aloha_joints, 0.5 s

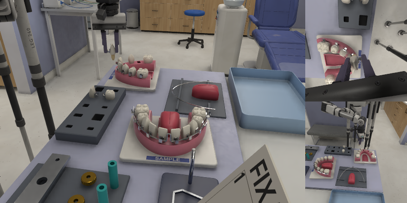R joints 35 109 -85 129 -72 82 146, 547 191 142, 0 -1 -100, -79 -62 1, 28. Torso joints 628. Base. Camera 1114 -470 414, -44 75 -49, 86 51 1
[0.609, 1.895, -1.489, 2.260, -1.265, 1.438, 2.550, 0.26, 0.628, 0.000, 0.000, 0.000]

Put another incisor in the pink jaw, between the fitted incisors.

[0.443, 1.897, -1.541, 2.217, -1.288, 1.406, 2.614, 0.19, 0.628, 0.000, 0.000, 0.000]
